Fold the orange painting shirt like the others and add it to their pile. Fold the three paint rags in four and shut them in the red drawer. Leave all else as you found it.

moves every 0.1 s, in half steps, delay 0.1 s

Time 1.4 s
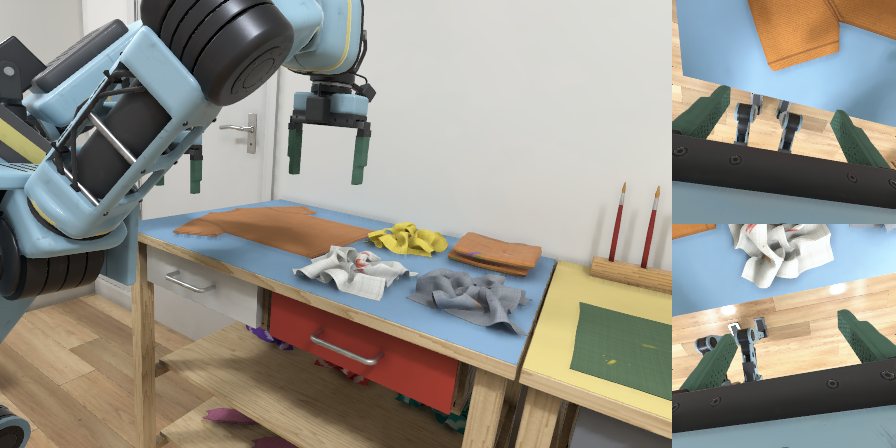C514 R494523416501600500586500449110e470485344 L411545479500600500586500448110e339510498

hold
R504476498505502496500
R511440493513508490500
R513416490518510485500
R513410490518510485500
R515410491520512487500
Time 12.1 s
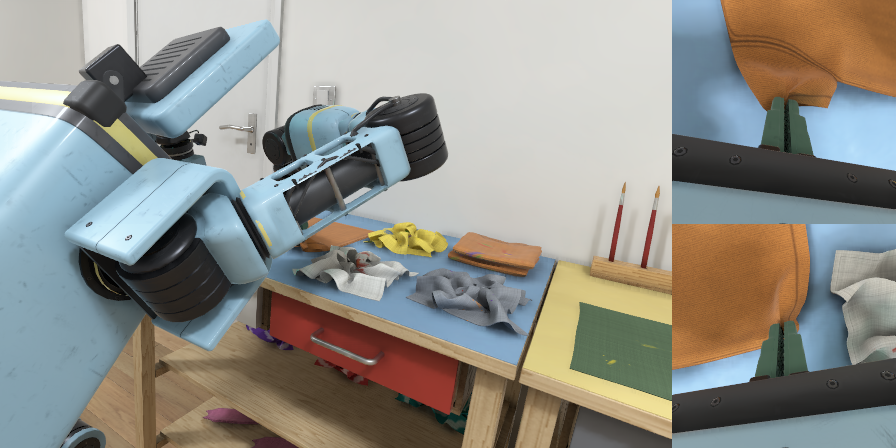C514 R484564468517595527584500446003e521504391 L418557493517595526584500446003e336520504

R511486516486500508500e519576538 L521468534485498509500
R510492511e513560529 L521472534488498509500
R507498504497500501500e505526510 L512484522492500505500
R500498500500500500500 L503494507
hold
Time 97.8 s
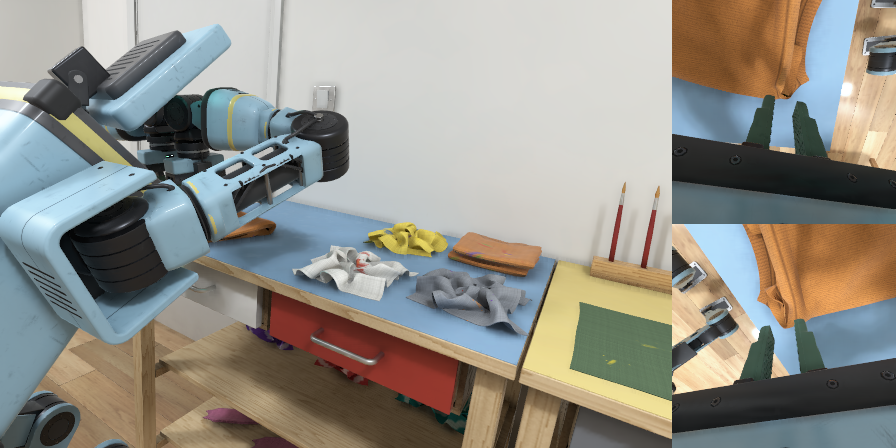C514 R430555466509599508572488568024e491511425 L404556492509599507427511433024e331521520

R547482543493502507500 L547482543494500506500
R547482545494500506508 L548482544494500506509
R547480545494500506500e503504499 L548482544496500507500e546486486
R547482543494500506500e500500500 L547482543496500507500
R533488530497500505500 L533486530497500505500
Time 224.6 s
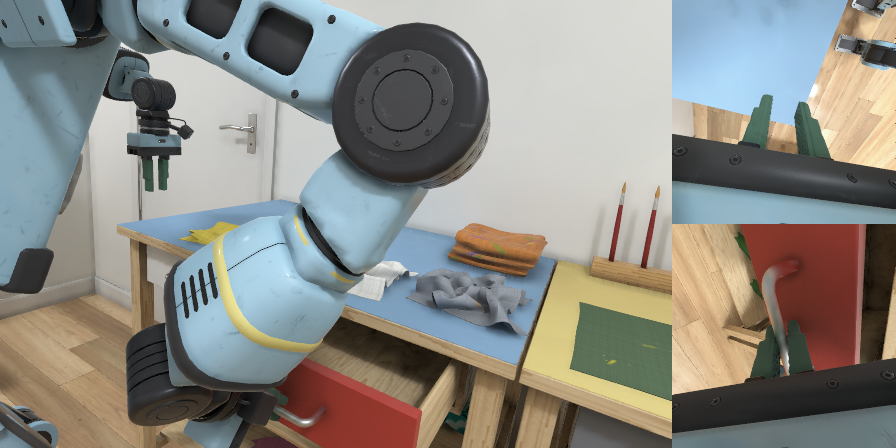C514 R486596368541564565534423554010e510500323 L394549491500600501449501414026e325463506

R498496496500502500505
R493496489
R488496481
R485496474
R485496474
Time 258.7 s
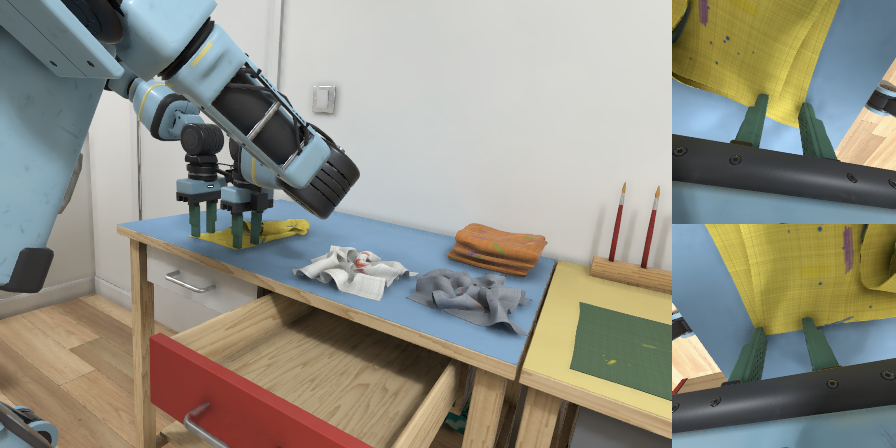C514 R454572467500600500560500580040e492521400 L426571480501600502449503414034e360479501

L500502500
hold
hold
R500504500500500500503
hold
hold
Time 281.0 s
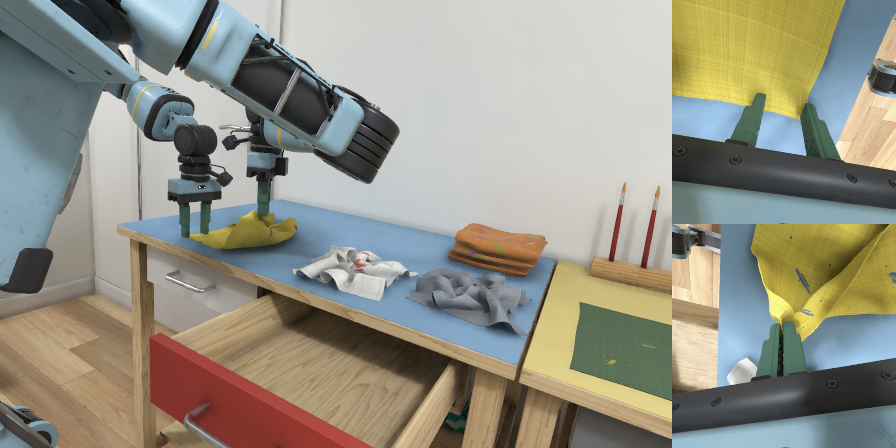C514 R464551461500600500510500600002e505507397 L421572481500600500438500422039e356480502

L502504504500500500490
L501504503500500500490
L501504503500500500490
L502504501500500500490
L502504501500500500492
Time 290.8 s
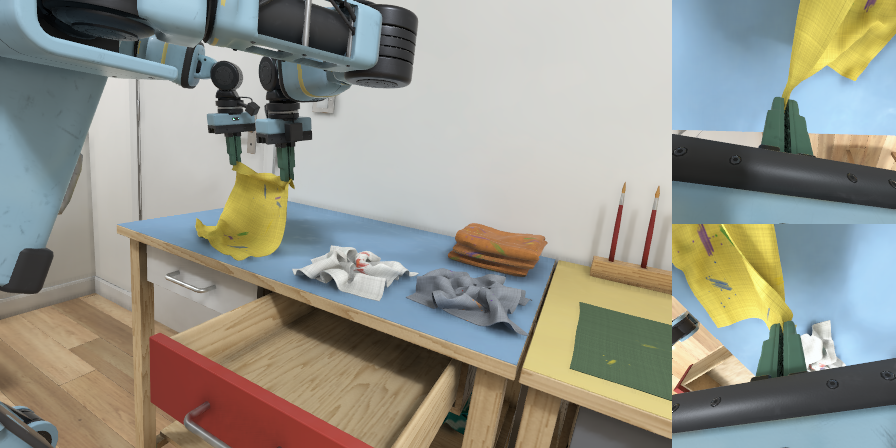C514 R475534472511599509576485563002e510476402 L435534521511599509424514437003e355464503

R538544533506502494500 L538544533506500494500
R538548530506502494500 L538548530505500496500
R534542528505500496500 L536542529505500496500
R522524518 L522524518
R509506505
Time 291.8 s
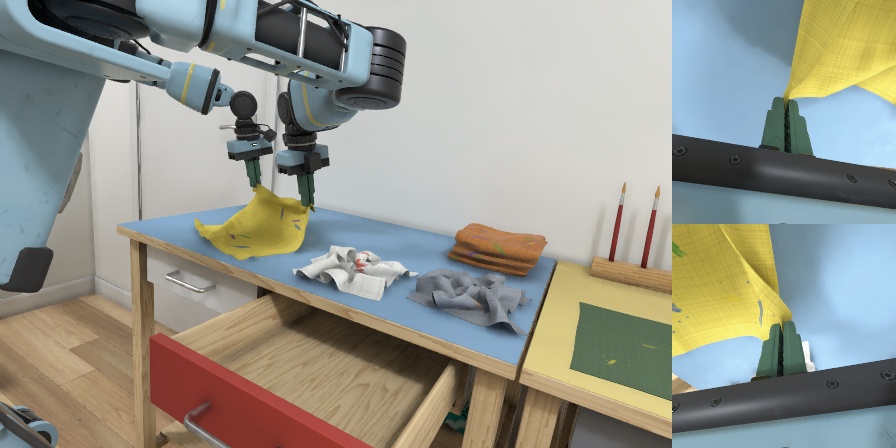C514 R486548482516598513576479562002e507482405 L447548530516598513424521438003e367475498

hold
R504490500502500497500 L502488504502500497500
R509476501505500496500 L504476509504500493500
R512466503506500494500 L504466512506500494500
R512466503505500491500e506476499 L505466510506500494500
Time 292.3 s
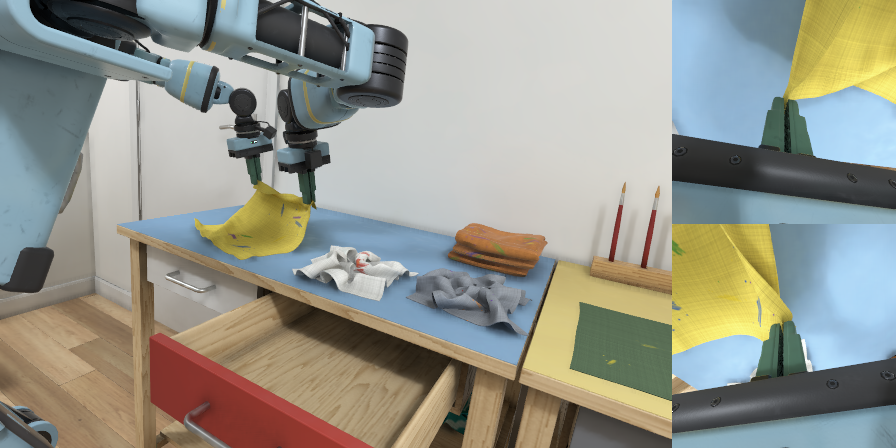C514 R487545482518597515575477562002e508481404 L447545531518597515425524438003e365474499

R513476506505500491500 L509476512505500491500e495480504
R515490509507500493500 L510492513505500491500e499492502
R518498513507500493500 L515496514507500493500
R516504512504500493500 L516504512506500494500
R514506511504500493500 L516506512506500494500
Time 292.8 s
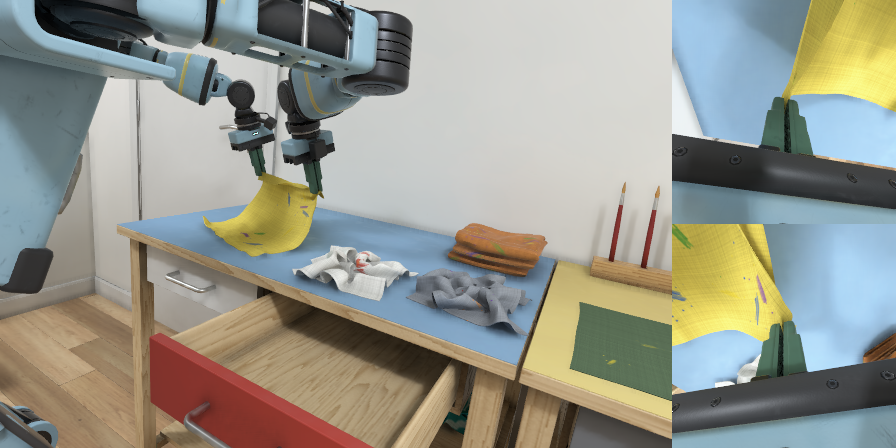C514 R491540484524595520573468560002e509477403 L450540534525595520427532440003e364471500

R511514509503500495500 L510516511505500496500
R509522508502500497500 L506522509502500497500
R510524506503500495500 L507522507502500497500
R505518503 L506516506
R502506501
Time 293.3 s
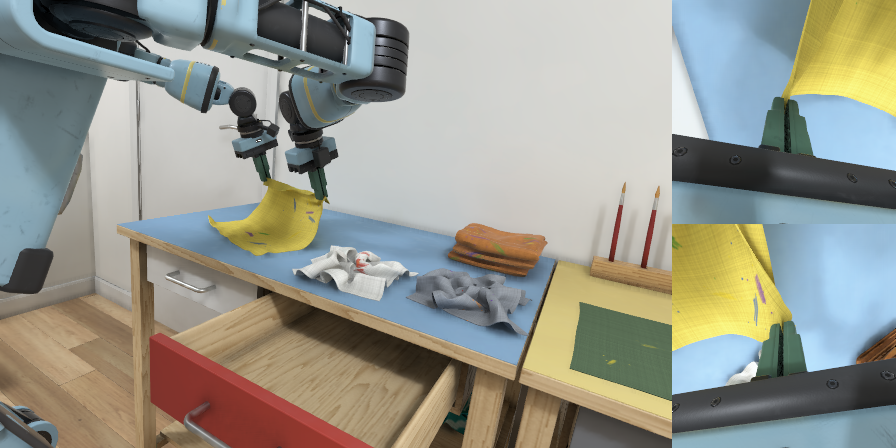C514 R494545487529593523572463559002e508480404 L453544537529593523428537441003e366475499

L500500500501500498500
hold
hold
R487500483497504505500 L491500488496502507500
R474502465494506510500 L483502473492504514500
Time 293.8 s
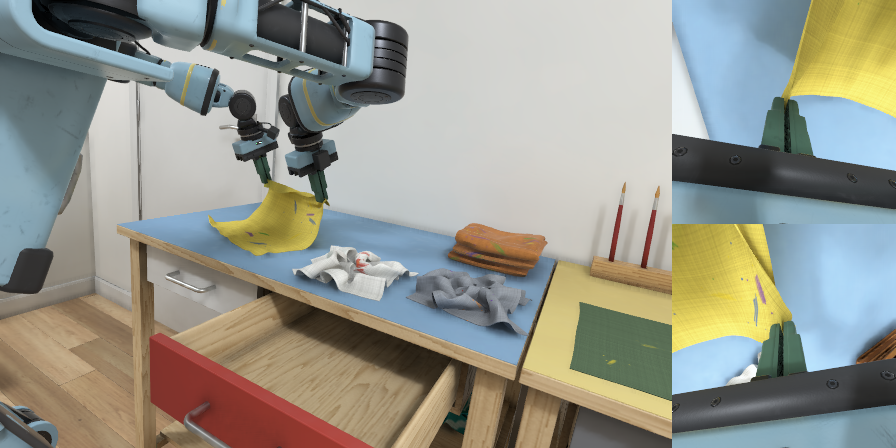C514 R494545487529593524571463559002e508480404 L453545537530593523428538441003e366475499

R469502460491506511500 L479500469489506514500
R470502461492506509500 L477502469489506514500
R471510468494502506500 L475510475490502513500
R471518475 L474518477491500511500e496498502
R473522479 L472522480494500510500
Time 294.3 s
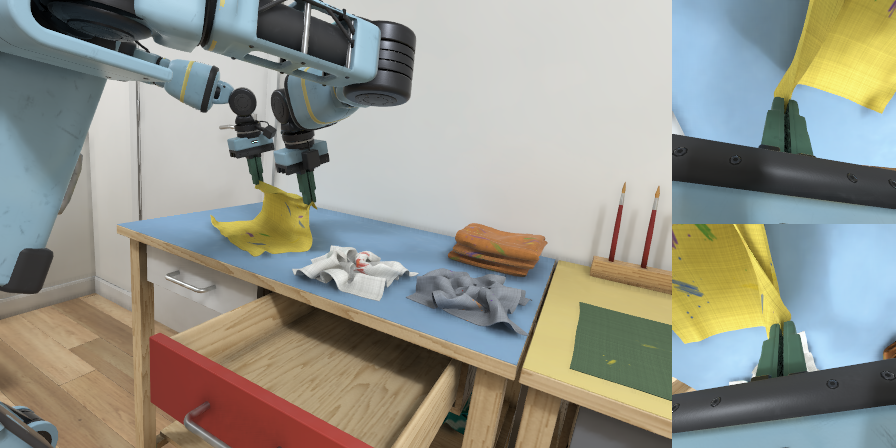C514 R487546477522596517577472558002e510481401 L448546529519597514422523442003e366475499

R472522480e500504500 L472520480494500510500
R473522479 L472522480491500511500
R475520480 L472522480492500509500
R475524480501502498500 L472524480495500509500
R473528479502500497500 L472528480495500509500
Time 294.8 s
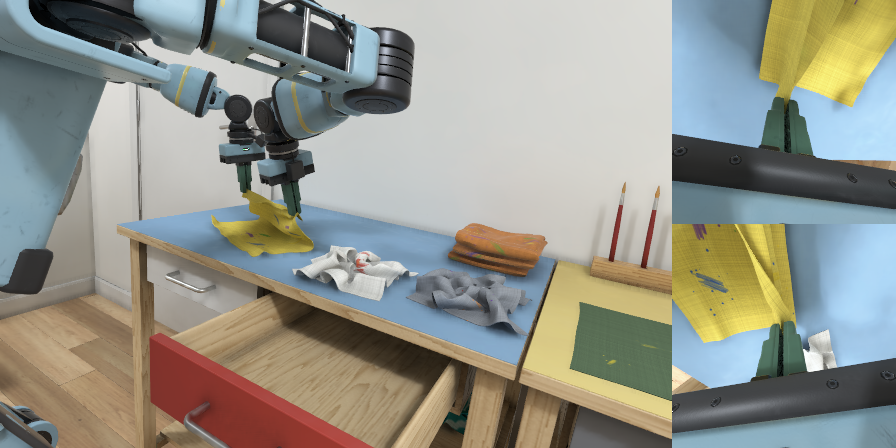C514 R479552472522596517577472558002e510483401 L440552524510599507421512440003e363476500

R471530478502500497500 L472530480495500509500
R474528482502500497500 L474528482495500509500
R484518488 L484518488
hold
hold
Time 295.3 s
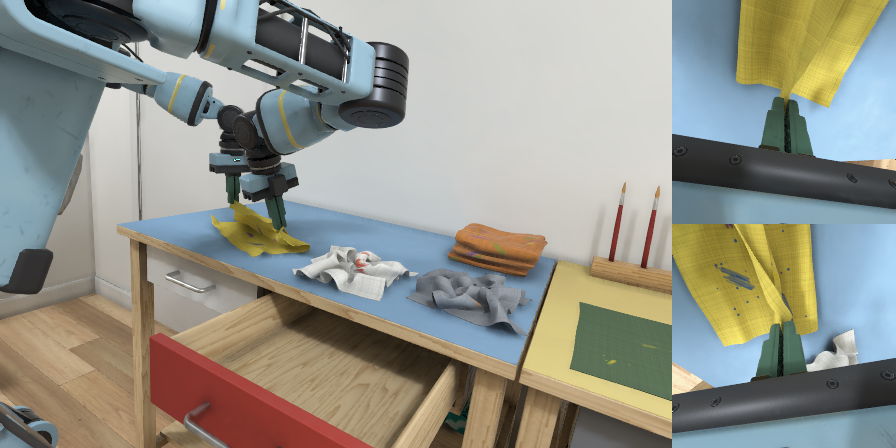C514 R473559467525595519576469557002e509488401 L434559519503600502420504440003e361479501

hold
hold
R496508495503500495500 L494508494499500502500
R489516491508500491500 L488518488498500503500e498502499
R487520490509500489500 L484522483497500505500e498504499
R489518491507500488500 L487520483e497506501
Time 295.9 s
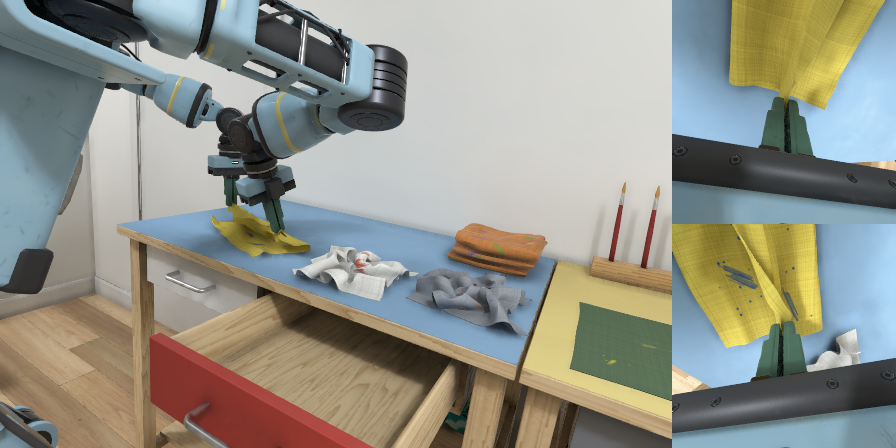C514 R472561466528594521575465557002e508489402 L432561518502600501420502440003e360479501

R489518491507500488500 L487522487e493508503
R488516493509500489500 L489520491499500502500
R490516494509500489500 L491520492
R491516495509500489500 L493520493
R497514498 L497522498
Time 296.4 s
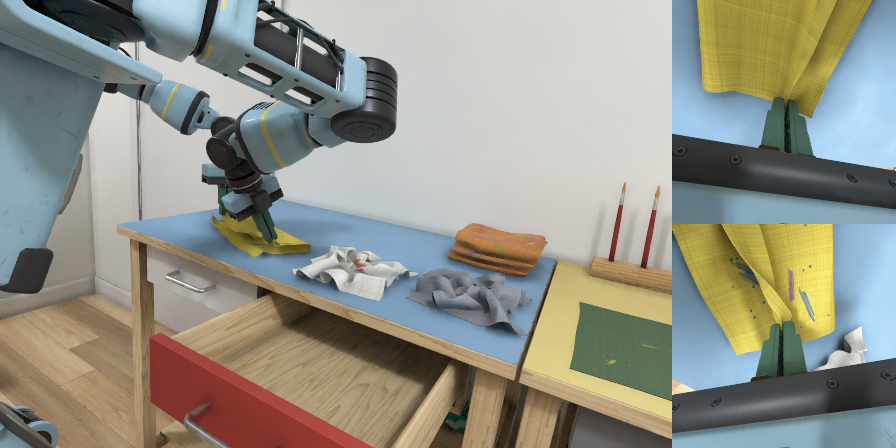C514 R469566464537588528571453553002e506493404 L429567514500600500420500440003e359481501

R502512501 L502520501
R505508503 L505516503
R505506503 L503520502
L505508503
hold
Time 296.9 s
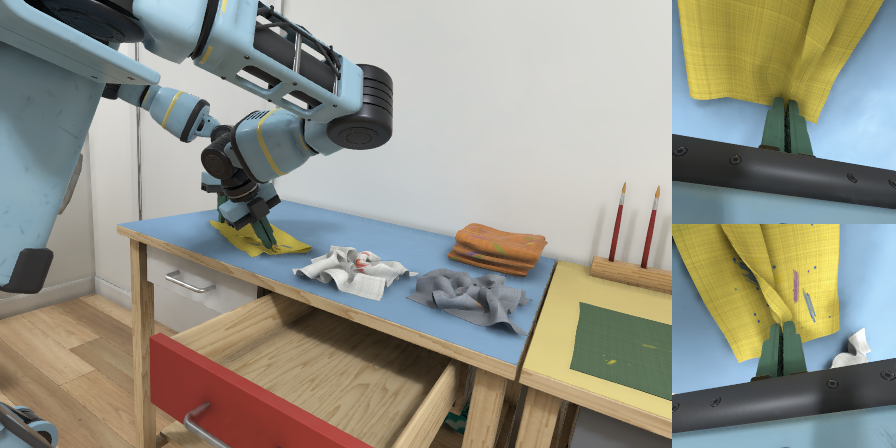C514 R469569464540587530569450552002e505495404 L429572514500600500420500440003e360485500

hold
hold
R503500502500500500510 L498502499500500500506
R505498503500500500511 L495502497500500500513
R504496505 L493502496
R504496505500500500507 L493502496500500500508
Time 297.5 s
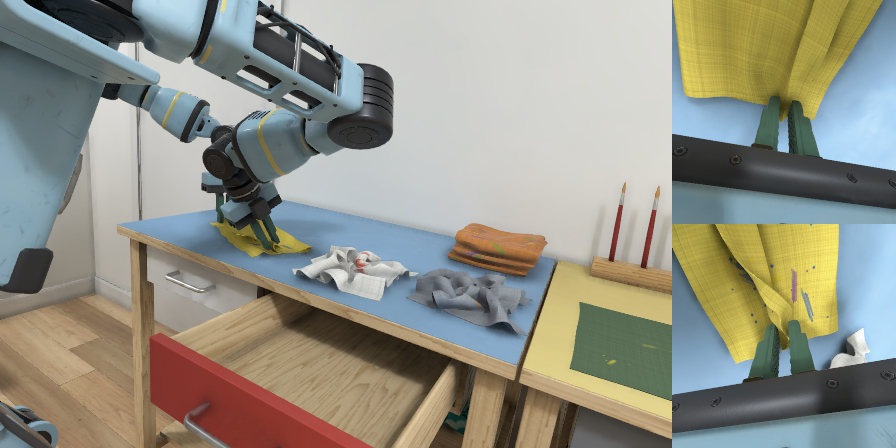C514 R469568464540587530569450552013e505495404 L429571514500600500420500440015e360484500

R504496505 L493502496
R505496503500500500506 L493502496500500500508
R505498503 L491502495
R505498503500500500506 L493502496500500500507
R504496505 L494502494
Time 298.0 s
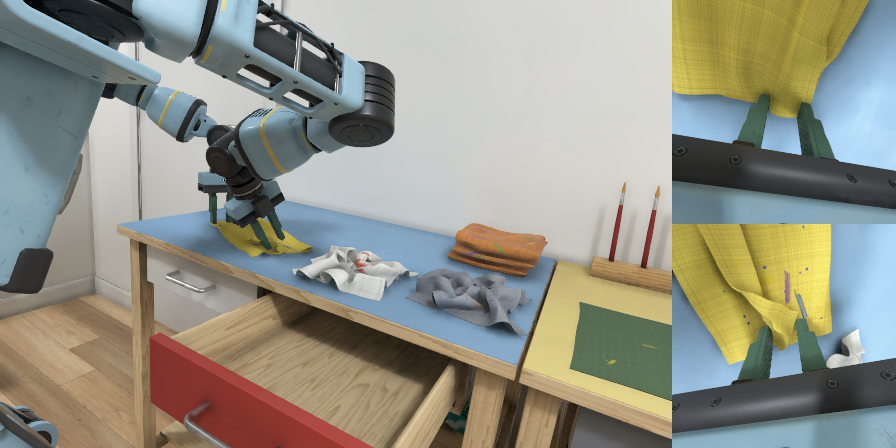C514 R471567465540587530569450552026e506494403 L427572513500600500420500440031e358484501

R504496505500500500506 L493502496500500500508
R505498503 L491502495
R505498503 L491502495
hold
hold
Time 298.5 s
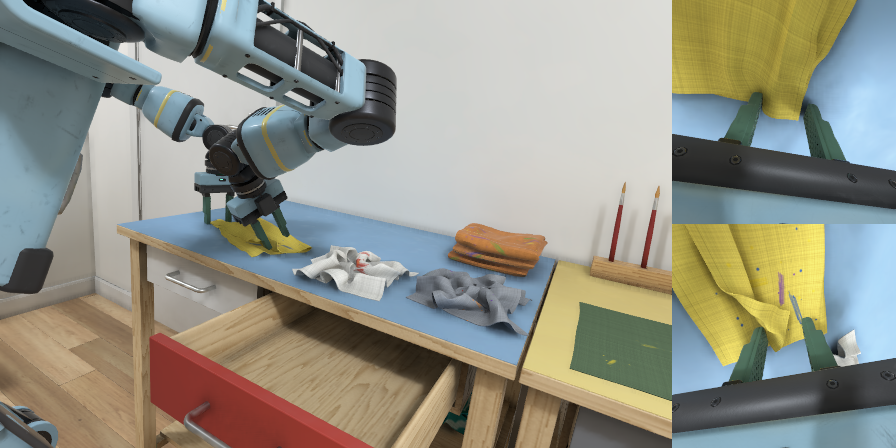C514 R472567466540587530569450552038e506494403 L426572512501600500420501440046e356483502

hold
R494492494e500492504 L498494499
R487486490e500488504 L498488499
R485482491 L500484500
R486484489 L502480501
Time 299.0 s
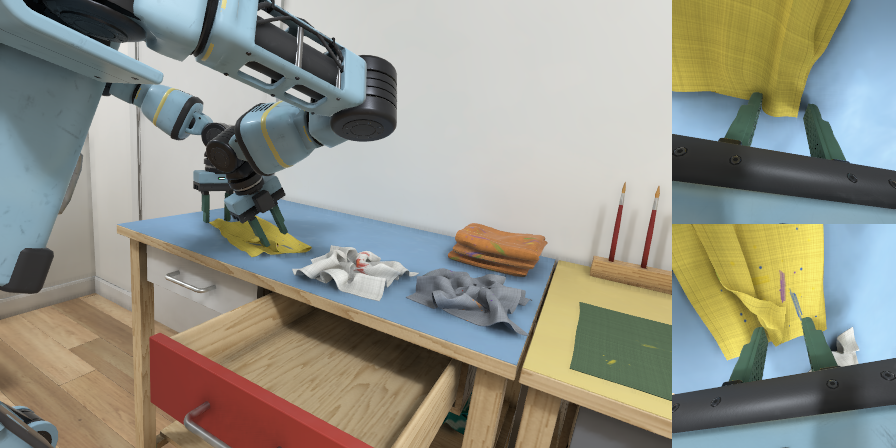C514 R470564465540587530569450552038e506492404 L425570511500600500420500440046e355483502

R484482488 L500476500e498480503
R482476487 L498472499
R481472486 L498470499
R481474486 L498470499
R481474486 L499470497
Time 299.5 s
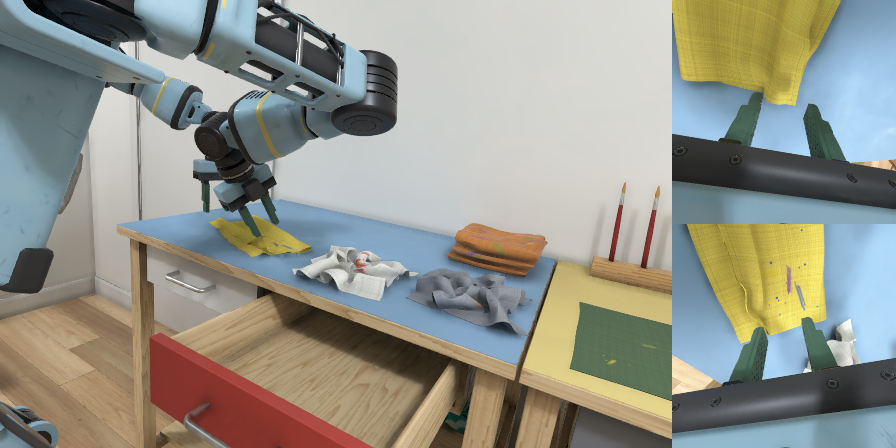C514 R466558461540587530569450552038e506491404 L425563511500600500420500440046e354478503

R482476487 L499472497
R488484493 L498482499
R497496498
hold
hold
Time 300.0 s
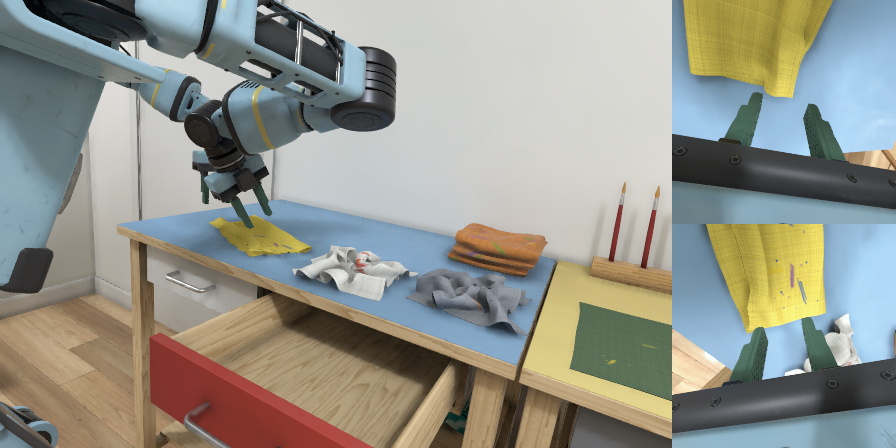C514 R462554459540587530569450552038e506489406 L425558511500600500420500440046e353475504

L500500500
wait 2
R502500501
R505502510491492506500 L499498494500492500500
R511502521483484516503 L497494486498484499500
R513500525480482521500 L496492483498482499500
R513500525480482521500 L496492483500482500500
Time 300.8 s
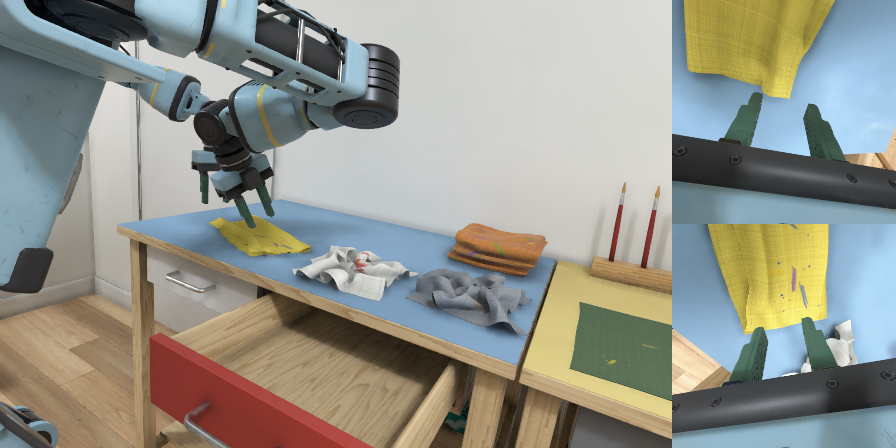C514 R464555461533590527568457559039e507488404 L424557510500600500424500435046e352475504

R512500526481482519500 L497494486500482500500e497488501
R512500526481482519500 L497494486498482499497e494488501
R513500525480482521500 L496494483498480499500
R511500523480482521503 L496494483500480500500
R511500523481480519500e492494514 L495492485500482500500
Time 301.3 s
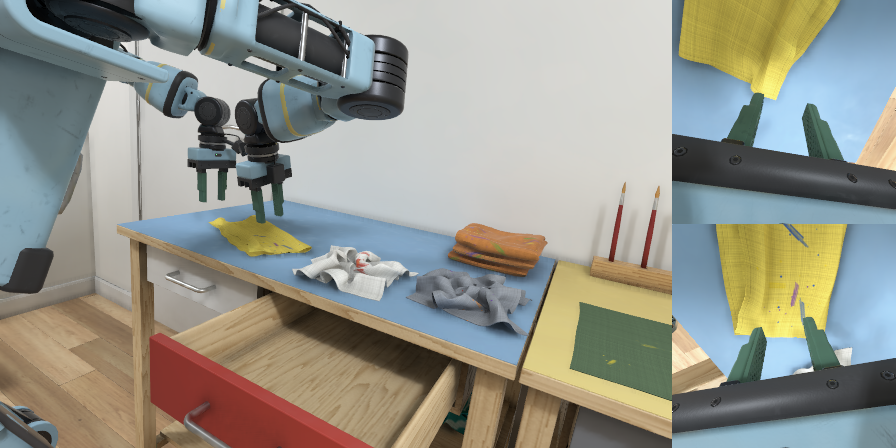C514 R467555468512599512563483576041e508485403 L423556505501600499437500423043e350472504

R511500523482480517500e488494519 L495492485498482499500
R509500527489476510500 L503498480498476499500
R506502532497472505500 L511502479500472500500
R505502534499470502500 L515504476500470500500
R503504533500468500500 L513504475498468499500
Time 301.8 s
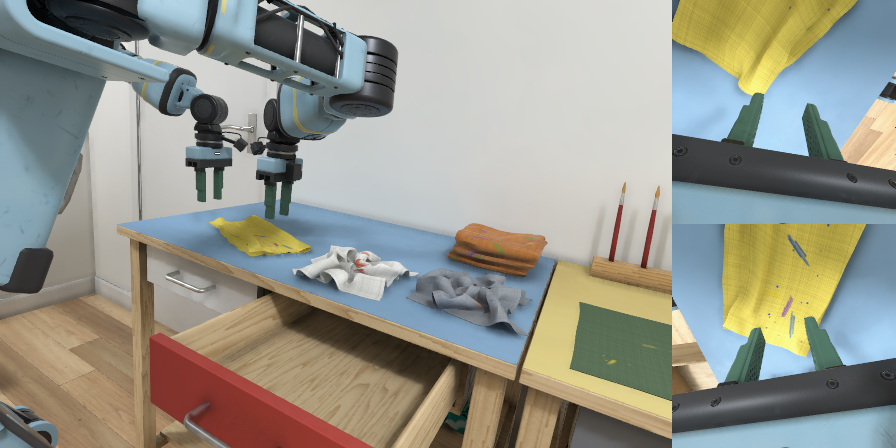C514 R470555475498600501545500589044e505485408 L424555500502600499455500411043e351471504

R503504533503468499500 L513504475499468497500e517496496
R503504533502470501500 L515504476501470498500
R503504533500470500500 L513502475500470500500
R503504533500468500500 L513504475498470499500
R503504533502468501500 L512504477498470499500
